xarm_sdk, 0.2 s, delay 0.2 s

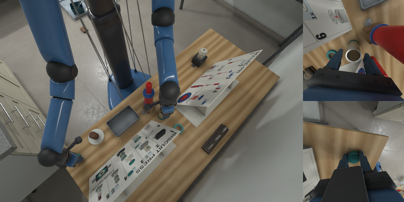R 385 -552 14, 0 0 -100, -91 -42 0, 36. L 484 -68 103, 0 0 -100, -88 47 0, 64. Base. Camera 626 -281 842, -28 24 -93, 63 78 2
right.set_servo_cartesian([384.7, -551.9, 14.2, -180.0, -0.1, -65.3])
right.set_gripper_position(327)
left.set_servo_cartesian([484.3, -68.1, 102.7, -179.9, 0.1, -118.0])
left.set_gripper_position(578)
base.move(0.0, 0.0, 0.0)

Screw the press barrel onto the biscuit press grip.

right.set_servo_cartesian([384.9, -551.9, 14.5, -180.0, -0.2, -65.3])
right.set_gripper_position(0)
left.set_servo_cartesian([484.5, -68.0, 53.3, -179.7, 0.0, -118.0])
base.move(0.1, 0.0, 0.0)
